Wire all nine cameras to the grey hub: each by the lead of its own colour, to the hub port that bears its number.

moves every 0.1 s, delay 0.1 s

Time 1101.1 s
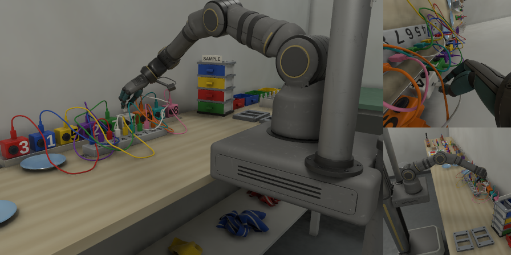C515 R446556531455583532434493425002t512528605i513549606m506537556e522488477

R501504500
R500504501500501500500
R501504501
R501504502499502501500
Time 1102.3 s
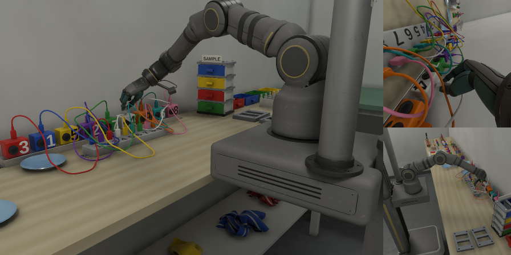C515 R446558530454583531431489428001t510530604i514549606m506537553e522488477

R500503504499501501500
R500503503498501501500
R500503501
R500503500499501500500
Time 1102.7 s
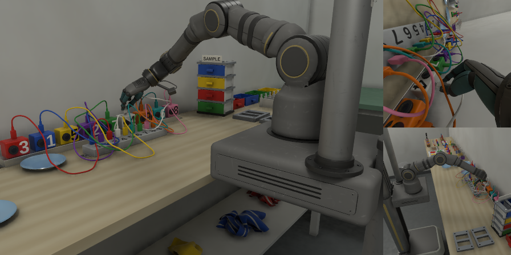C515 R446558531454583531430487429001t510530604i514549606m506537553e523488478

hold
hold
hold
R501503502499500501500t505517494i503481492
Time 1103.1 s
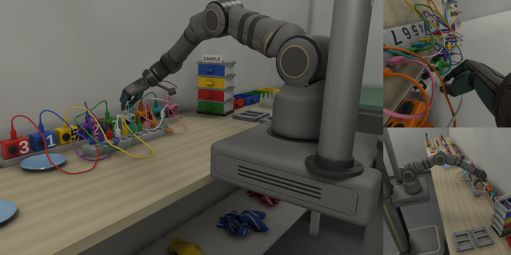C515 R446558531454583531430487430001t510530604i514549606m506537553e523488478

R501504502498500502500t506525489i504474487
R501504503497500502500t506526488i506473486
R501504503496500502500i506473486
R500504503t506526488
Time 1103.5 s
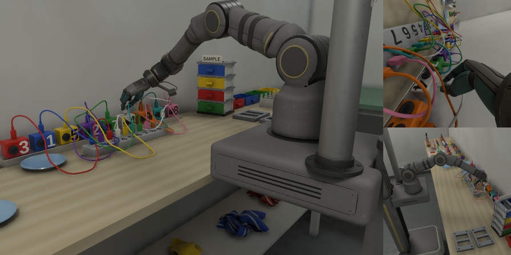C515 R446558531452583529430484430000t509531604i513549606m506537553e523489478

R500504503
hold
R501504502500500500500
R502504500
